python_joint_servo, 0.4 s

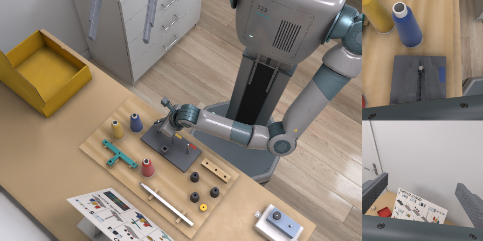R joints 66 65 -8 140 -103 84 49, 518 -310 722, 89 36 -29, 33 -93 -13, 128. L joints 34 -4 -72 88 -140 69 -15, 416 -291 75, 0 -55 -83, -100 0 0, 7. Torso joints 883. Camera 969 92 1403, -42 -20 -89, -48 88 2
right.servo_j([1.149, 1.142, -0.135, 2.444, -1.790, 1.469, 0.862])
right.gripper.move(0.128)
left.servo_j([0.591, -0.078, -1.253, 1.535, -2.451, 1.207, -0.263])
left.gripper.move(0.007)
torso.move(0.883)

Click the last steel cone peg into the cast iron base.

right.servo_j([1.144, 1.143, -0.133, 2.441, -1.792, 1.466, 0.858])
left.servo_j([0.586, -0.081, -1.262, 1.509, -2.458, 1.196, -0.270])
left.gripper.move(0.000)
